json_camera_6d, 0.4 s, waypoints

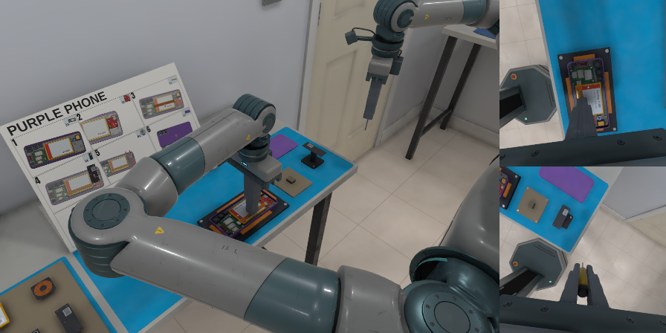R 319 -145 998, 0 75 66, 41 -60 69, 14. L 5 98 894, -1 76 65, -69 -48 54, 0. Base. Camera 1545, 0 -75 -66
{"right": {"position": [0.319, -0.145, 0.998], "rotation": [-0.914, -0.270, 0.303, 0.406, -0.602, 0.688], "gripper": 0.014}, "left": {"position": [0.005, 0.098, 0.894], "rotation": [-0.724, 0.448, -0.525, -0.690, -0.477, 0.544], "gripper": 0.000}, "base": [0.000, 0.000, 0.000]}

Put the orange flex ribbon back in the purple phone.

{"right": {"position": [0.319, -0.145, 0.998], "rotation": [-0.914, -0.270, 0.303, 0.406, -0.601, 0.688], "gripper": 0.000}, "left": {"position": [0.005, 0.106, 0.901], "rotation": [-0.724, 0.448, -0.525, -0.690, -0.477, 0.544], "gripper": 0.000}, "base": [0.000, 0.000, 0.000]}
